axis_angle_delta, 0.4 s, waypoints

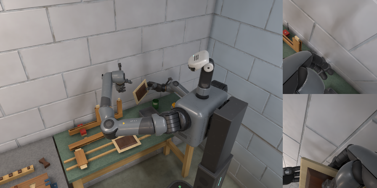R 543 -81 297, 1 100 10, 100 -1 0, 6, tips 17 35 123, 24 57 125, 6 57 124, -14 58 120. L 589 56 371, 1 -86 -51, -70 -37 61, 49, tips 16 -14 124, 27 -80 125, 6 -80 125, -16 -80 121. Base. Camera -375 874 1180, 58 -58 -58, -71 -71 0

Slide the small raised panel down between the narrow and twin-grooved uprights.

right position: 0.0 -0.1 0.1; rotation: 1.00 -0.02 0.06 0.1; gripper: 0.0; thumb: 0.7 3.9 -2.1; index: -0.2 -2.6 -1.3; middle: 0.0 -1.1 -0.5; ring: 0.0 -0.3 -0.1
left position: -2.6 -3.5 0.7; rotation: 0.69 -0.48 -0.55 26.3; gripper: 4.9; thumb: 0.0 0.0 0.0; index: 0.0 0.0 0.0; middle: 0.0 0.0 0.0; ring: 0.0 -0.1 0.0
base: 0.0 0.0 0.0
